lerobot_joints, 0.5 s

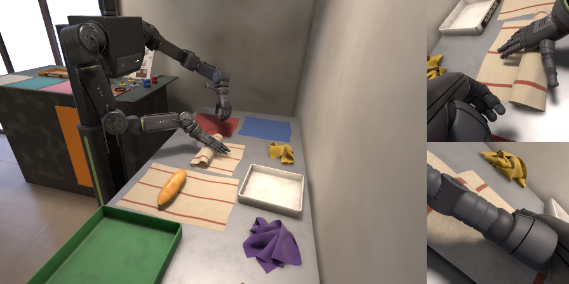R joints 12 4 -40 82 -23 -55 51, 510 -22 796, 16 0 -99, 99 0 16, 81, tips 103 1 27, 22 119 83, 4 132 82, -15 120 84, -34 103 71. L joints 47 44 -63 92 72 -60 -3, 501 152 912, -26 0 -97, -69 70 18, 32, tips 13 -17 104, 17 -61 105, 3 -62 106, -10 -63 102, -23 -64 92. Torso joints 828. Base. Camera 756 -965 1383, -21 85 -48, 97 26 3
{"right_j1.pos": 11.8, "right_j2.pos": 4.1, "right_j3.pos": -40.4, "right_j4.pos": 82.0, "right_j5.pos": -23.2, "right_j6.pos": -54.5, "right_j7.pos": 50.5, "right_grip.pos": 100, "right_thumb_x.pos": 102.6, "right_thumb_y.pos": 1.2, "right_thumb_z.pos": 26.9, "right_index_x.pos": 22.0, "right_index_y.pos": 118.7, "right_index_z.pos": 83.2, "right_middle_x.pos": 3.6, "right_middle_y.pos": 131.8, "right_middle_z.pos": 82.3, "right_ring_x.pos": -14.8, "right_ring_y.pos": 120.1, "right_ring_z.pos": 83.9, "right_little_x.pos": -33.6, "right_little_y.pos": 103.2, "right_little_z.pos": 71.3, "left_j1.pos": 46.7, "left_j2.pos": 43.7, "left_j3.pos": -62.6, "left_j4.pos": 92.1, "left_j5.pos": 71.7, "left_j6.pos": -60.3, "left_j7.pos": -2.7, "left_grip.pos": 40, "left_thumb_x.pos": 12.7, "left_thumb_y.pos": -16.9, "left_thumb_z.pos": 104.5, "left_index_x.pos": 17.4, "left_index_y.pos": -61.4, "left_index_z.pos": 105.3, "left_middle_x.pos": 2.9, "left_middle_y.pos": -62.2, "left_middle_z.pos": 105.6, "left_ring_x.pos": -10.1, "left_ring_y.pos": -62.6, "left_ring_z.pos": 101.7, "left_little_x.pos": -23.4, "left_little_y.pos": -63.7, "left_little_z.pos": 91.7, "t1.pos": 828.3, "forward.pos": 0.0, "left.pos": 0.0, "turn_left.pos": 0.0}

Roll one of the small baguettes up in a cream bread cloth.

{"right_j1.pos": 2.6, "right_j2.pos": 6.7, "right_j3.pos": -42.6, "right_j4.pos": 89.6, "right_j5.pos": -43.8, "right_j6.pos": -49.2, "right_j7.pos": 63.6, "right_grip.pos": 100, "right_thumb_x.pos": 103.0, "right_thumb_y.pos": 1.9, "right_thumb_z.pos": 26.3, "right_index_x.pos": 22.1, "right_index_y.pos": 119.0, "right_index_z.pos": 83.1, "right_middle_x.pos": 3.6, "right_middle_y.pos": 132.0, "right_middle_z.pos": 82.4, "right_ring_x.pos": -14.7, "right_ring_y.pos": 119.5, "right_ring_z.pos": 83.3, "right_little_x.pos": -33.6, "right_little_y.pos": 103.2, "right_little_z.pos": 71.2, "left_j1.pos": 46.7, "left_j2.pos": 43.7, "left_j3.pos": -62.6, "left_j4.pos": 92.1, "left_j5.pos": 71.7, "left_j6.pos": -60.3, "left_j7.pos": -2.7, "left_grip.pos": 40, "left_thumb_x.pos": 12.8, "left_thumb_y.pos": -17.6, "left_thumb_z.pos": 104.7, "left_index_x.pos": 17.2, "left_index_y.pos": -61.1, "left_index_z.pos": 106.1, "left_middle_x.pos": 2.9, "left_middle_y.pos": -62.2, "left_middle_z.pos": 105.5, "left_ring_x.pos": -10.1, "left_ring_y.pos": -62.6, "left_ring_z.pos": 101.7, "left_little_x.pos": -23.3, "left_little_y.pos": -63.8, "left_little_z.pos": 91.7, "t1.pos": 828.2, "forward.pos": 0.0, "left.pos": 0.2, "turn_left.pos": 0.0}
